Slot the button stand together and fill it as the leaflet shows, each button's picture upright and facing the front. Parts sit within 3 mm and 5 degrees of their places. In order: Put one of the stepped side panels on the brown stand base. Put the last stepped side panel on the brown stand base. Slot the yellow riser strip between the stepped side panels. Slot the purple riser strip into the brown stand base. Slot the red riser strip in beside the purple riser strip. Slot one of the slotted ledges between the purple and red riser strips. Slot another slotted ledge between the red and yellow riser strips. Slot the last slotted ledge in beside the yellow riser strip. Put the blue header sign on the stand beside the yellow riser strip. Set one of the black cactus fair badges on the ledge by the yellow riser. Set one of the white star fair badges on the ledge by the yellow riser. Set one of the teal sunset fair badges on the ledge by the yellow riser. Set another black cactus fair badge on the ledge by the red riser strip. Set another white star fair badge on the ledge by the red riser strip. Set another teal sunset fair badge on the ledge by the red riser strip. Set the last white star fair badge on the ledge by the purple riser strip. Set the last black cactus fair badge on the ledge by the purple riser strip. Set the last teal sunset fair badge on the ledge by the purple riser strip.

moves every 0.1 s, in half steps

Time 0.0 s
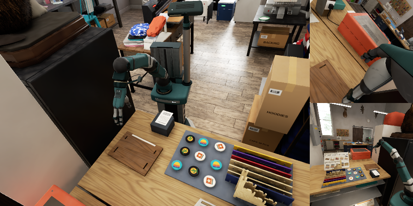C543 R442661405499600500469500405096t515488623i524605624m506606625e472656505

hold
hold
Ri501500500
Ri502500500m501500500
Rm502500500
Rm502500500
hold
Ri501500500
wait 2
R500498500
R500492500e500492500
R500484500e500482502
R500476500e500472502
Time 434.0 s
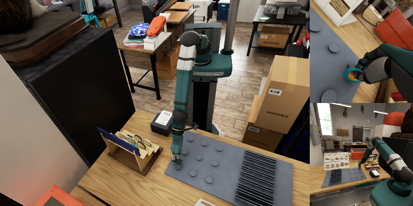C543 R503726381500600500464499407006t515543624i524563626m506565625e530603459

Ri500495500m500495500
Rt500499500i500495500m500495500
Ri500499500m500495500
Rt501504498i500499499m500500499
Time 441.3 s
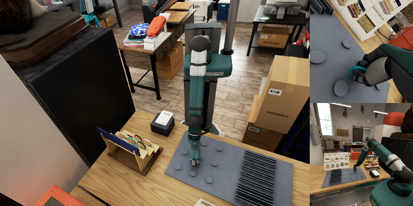C543 R526733375500600497478497403003t515538624i524556625m507556625e540607453

R519508495500496500500
R517508497
R513506498500498500500
hold
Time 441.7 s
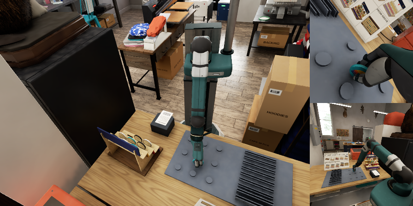C543 R529734374500600497480497402003t515538624i524556625m507556625e541609452

hold
hold
Rt500503499i499499499m500499499
Rt499500500i500499500m500499500
Rt500498500i500502500m500502500
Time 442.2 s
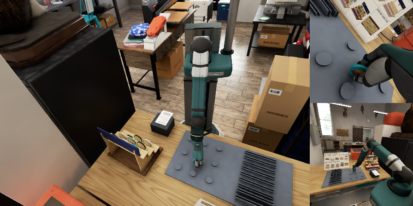C543 R529734374500600497480497402004t515538624i524556625m507556625e541609452

Rt500497500i500503500m500504500
Ri500503500
Ri500503500m500502500
Rt500499500
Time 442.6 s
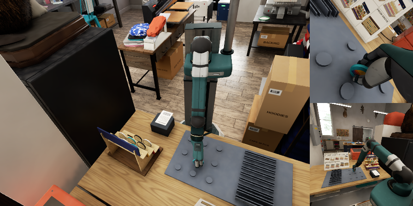C543 R529734374500600497480497402010t515535624i524559625m507560625e541609452

hold
R498492500
R498478500t500499500
R498468502
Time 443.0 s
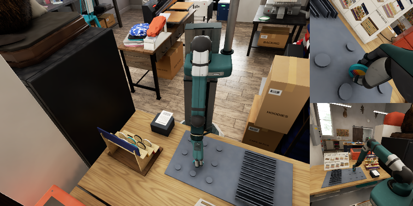C543 R529732374500600497480497402011t515534624i524560625m507560625e542607453

R498466502
R498474500
hold
R500498500
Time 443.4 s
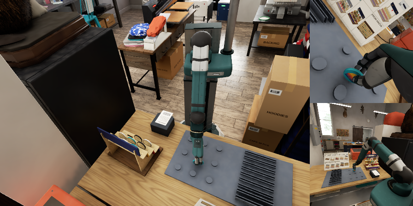C543 R529727374499600497480497402011t515534624i524560625m507560625e542603455

hold
hold
Rt500505500i500495500m500496500
hold
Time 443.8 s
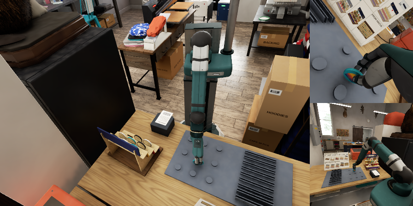C543 R529727374500600497480497402008t515536624i524558626m507558625e542603455

Ri500495500m500495500
Ri500494500m499495500
Rt501502499i499498499m499499499
Rt501507498i499497499m499499499
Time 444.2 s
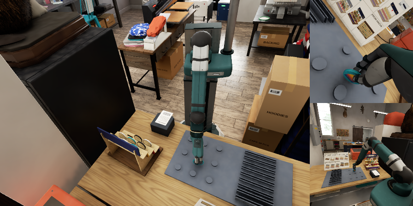C543 R529726374500600497480497402004t515536625i524555626m506555625e542603455

Rt502512496i499497498m500498498
Ri499496498m500497498
Ri499495498m500495498
Rt501510497
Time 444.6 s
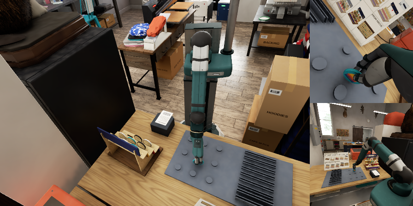C543 R529727374500600497480497402002t515538624i524555625m506556625e542603455

hold
hold
R474476520498504502500t501508497
R448456541495506505500m500496498
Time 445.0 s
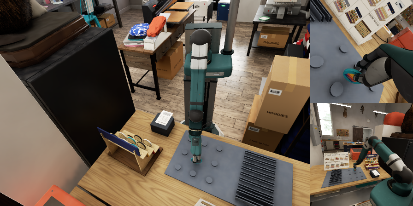C543 R525723377498600496478496403002t515538624i524555625m507556625e541601457

R433458555495508507500t501507498i499496499
R426470562497508508500
R419476562497510508500t501507498m499497499
R417476564496512509500
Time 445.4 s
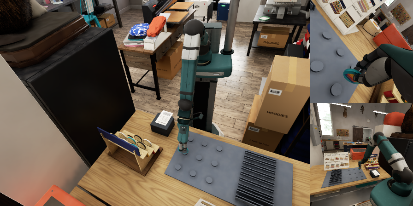C543 R509716390492599493471491405003t515538624i524555626m507556625e535592465

R417474564496512509500
R417474564498512510500
R417476564498512510500
R417476564498512510500t500506498
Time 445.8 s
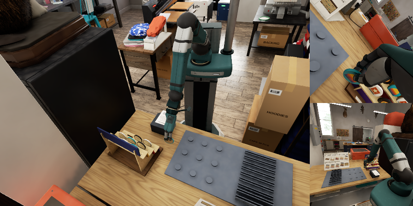C543 R491711404484598491464486408003t515538624i524555626m506556625e528586474

R417474564498512510500
R417474564498514512500
R415476562500514512500
R412480559500514510500
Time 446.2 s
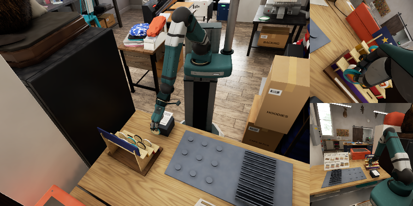C543 R473705417476597492456482412003t514538624i524555626m506556625e523582482

R407486550500514510500
R401492541502512513500
R397498528502510513500
R396504515500510512500
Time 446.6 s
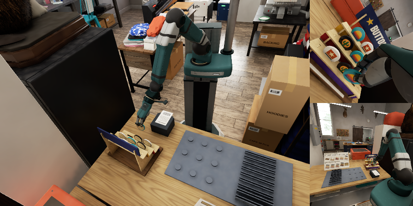C543 R452704425467594495450478416003t514538624i524555626m506556625e515584486

R402516502500508510500
R412530494501504508500
R441540489501502506500
R471542491
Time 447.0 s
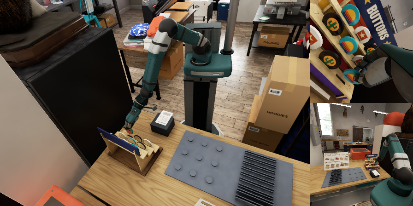C543 R436711423463593497448476418003t514538624i524555626m506556625e506594484

R493532495
R500520498
hold
R500502500
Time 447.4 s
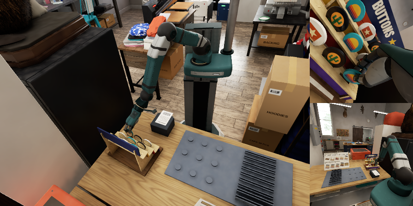C543 R435715423462592496449476418003t514538624i524555626m506556625e503598482

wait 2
R500500498
R500498498498500500500
R500500498
hold
R502504502
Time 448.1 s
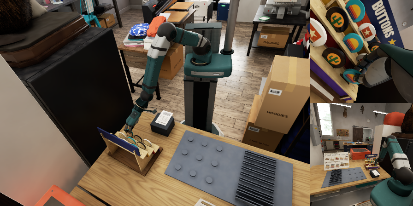C543 R435715423462592496448475418003t514538624i524555626m506556625e503598482

R504504503
R502506502
R500506500
hold
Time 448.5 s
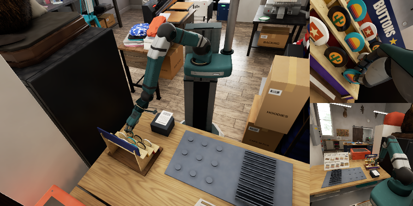C543 R435716423462592496448475418003t514538624i524555626m506556625e503599481

hold
hold
Rt501505499i499497499
R500502500500500502500t501504499m500498499
hold
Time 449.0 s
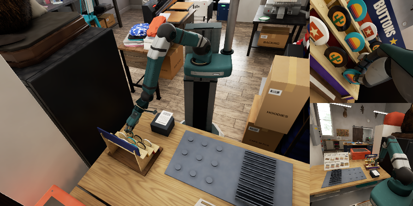C543 R435716423462592496449475418003t514537624i524555626m506556625e503599481

Ri500498499
R498500500t500504499
R497500495
R497500493t500503499
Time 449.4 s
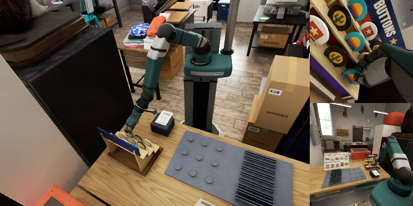C543 R435716423461592496449475418003t514537624i524555625m506556625e503599481

R497502493
R497504495
R497504495500500500500
hold
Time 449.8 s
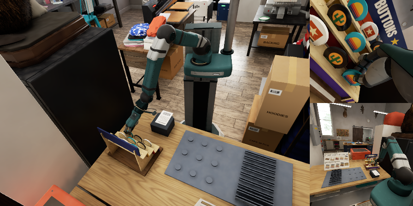C543 R434717421462592495449475418004t514537624i524555625m506556625e502600480

R498502498
Rm500498499
R500500500
hold
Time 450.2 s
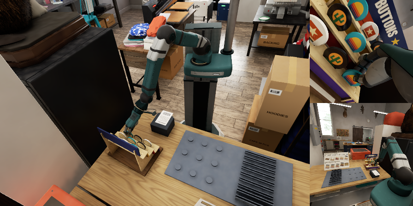C543 R434717421462592495449475418004t514537624i524555625m506556625e502600480

hold
Rt501502499i499499499m500499499
Rt500501500i500499500m500499500
Rt500499500i500501500m500501500
Rt500497500i500503500m500503500
Rt500496500i500504500m500504500
Rt500497500
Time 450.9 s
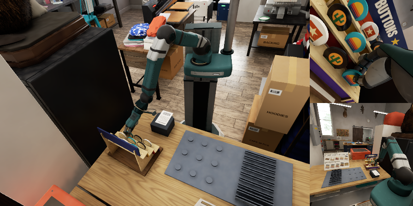C543 R434717421462592495449475418009t514534624i524558625m506559625e502600480

Rt500499500i500503500
Rt501500500
hold
hold
R502494500
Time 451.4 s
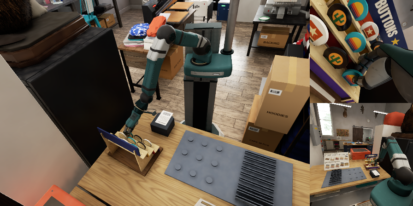C543 R434717421462592495449475418013t515533624i524560625m506560626e502600480

R502488502
R502480502
R501474504
R506472511
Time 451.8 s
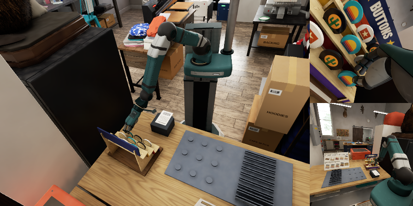C543 R435712422461592496449475418013t515533624i524560625m506560626e504597482

R511472516
R510482514
hold
R498500500500500500500
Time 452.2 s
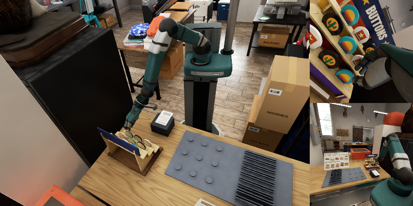C543 R436709424461592496449474418013t515533624i524560625m506560626e506593484

hold
hold
hold
R513496508491508496500t500492500i500509500m500509500
